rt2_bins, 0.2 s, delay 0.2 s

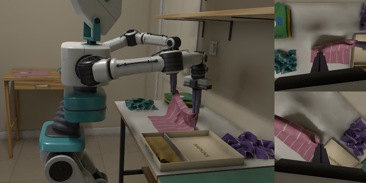R 565 -127 119, 4 0 -100, 52 -85 2, 2. L 522 79 173, 7 0 -100, 14 -99 1, 2. Base. Camera -30 -1318 513, 23 94 -23, 97 -23 5

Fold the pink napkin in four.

0 133 130 124 127 129 124 255 142 131 117 128 131 122 255 128 128 128
